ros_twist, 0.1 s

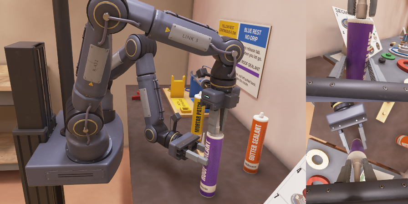R 451 -299 236, 0 0 -100, 87 49 0, 26. L 445 -292 129, 65 -76 0, -76 -65 -1, 48. Base. Camera 189 -927 559, 11 93 -36, 99 -10 4

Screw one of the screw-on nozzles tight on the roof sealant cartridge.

right_twist: {linear: {x: 0.000, y: 0.000, z: 0.000}, angular: {x: 0.00, y: -0.01, z: 2.13}}
right_gripper: {position: 0.026}
left_twist: {linear: {x: 0.000, y: 0.000, z: 0.000}, angular: {x: 0.00, y: 0.00, z: 0.00}}
left_gripper: {position: 0.041}
cmd_vel: {linear: {x: 0.000, y: 0.000}, angular: {z: 0.00}}
